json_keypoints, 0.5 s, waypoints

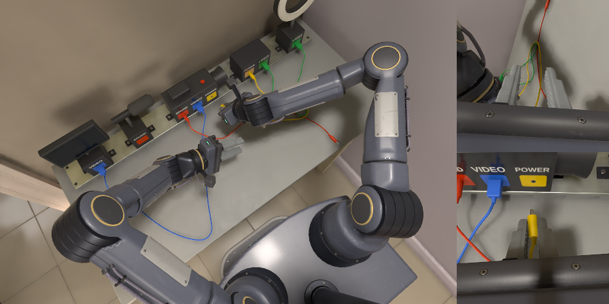R 577 -126 79, 63 8 -77, 12 -99 0, 11. L 424 -69 132, -12 -94 -32, -25 34 -90, 29. Base. Camera 155 119 954, 31 -17 -94, -57 -82 -4
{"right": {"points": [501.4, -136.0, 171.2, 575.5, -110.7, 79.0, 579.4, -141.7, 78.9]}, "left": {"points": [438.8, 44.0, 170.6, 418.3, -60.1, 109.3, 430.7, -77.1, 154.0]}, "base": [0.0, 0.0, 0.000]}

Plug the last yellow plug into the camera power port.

{"right": {"points": [539.7, -122.4, 150.6, 616.2, -111.5, 58.2, 616.4, -131.8, 58.3]}, "left": {"points": [438.8, 43.9, 170.7, 418.3, -60.1, 109.3, 430.7, -77.2, 154.0]}, "base": [-0.1, 0.1, 0.000]}
